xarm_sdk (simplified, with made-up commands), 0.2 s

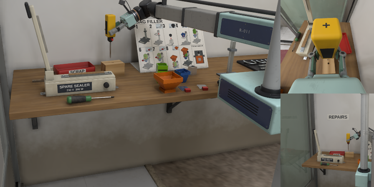R 799 448 994, -10 88 -47, 99 12 2, 41. Base. Camera -733 817 1296, 88 -31 -37, -32 -95 3
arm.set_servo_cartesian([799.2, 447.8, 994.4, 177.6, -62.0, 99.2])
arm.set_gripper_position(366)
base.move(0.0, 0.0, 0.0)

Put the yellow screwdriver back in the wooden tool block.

arm.set_servo_cartesian([804.2, 440.0, 993.4, 177.6, -61.9, 99.1])
arm.set_gripper_position(280)
base.move(-0.1, 0.0, 0.0)
